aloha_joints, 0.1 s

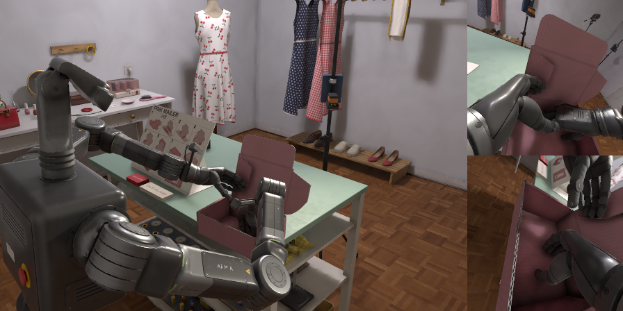R joints 62 17 -50 76 68 -75 -30, 557 -16 818, 0 -1 -100, 30 95 -1, 48, tips 15 16 124, 21 78 125, 4 78 125, -13 78 121, -27 80 110. L joints 98 46 -106 112 18 -37 150, 575 64 937, 30 -79 -53, -94 -35 0, 81, tips 15 2 124, 21 -96 125, 3 -93 125, -13 -96 122, -27 -96 106. Torso joints 228. Base. Camera -204 -765 1516, 63 68 -37, 73 -68 0
[1.704, 0.808, -1.858, 1.951, 0.317, -0.654, 2.618, 0.85, 0.015, 0.002, 0.124, 0.021, -0.096, 0.125, 0.003, -0.093, 0.125, -0.013, -0.096, 0.122, -0.027, -0.096, 0.106, 1.089, 0.292, -0.864, 1.333, 1.192, -1.305, -0.530, 0.50, 0.015, 0.016, 0.124, 0.021, 0.078, 0.125, 0.004, 0.078, 0.125, -0.013, 0.078, 0.121, -0.027, 0.080, 0.110, 0.228, 0.000, 0.000, 0.000]

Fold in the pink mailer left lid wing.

[1.665, 0.891, -1.821, 2.048, 0.309, -0.652, 2.567, 0.88, 0.015, 0.003, 0.125, 0.021, -0.096, 0.125, 0.004, -0.098, 0.125, -0.013, -0.096, 0.122, -0.027, -0.096, 0.106, 1.085, 0.284, -0.886, 1.314, 1.175, -1.313, -0.530, 0.54, 0.015, 0.016, 0.124, 0.022, 0.087, 0.126, 0.004, 0.077, 0.126, -0.013, 0.078, 0.121, -0.027, 0.080, 0.110, 0.228, 0.000, 0.000, 0.000]
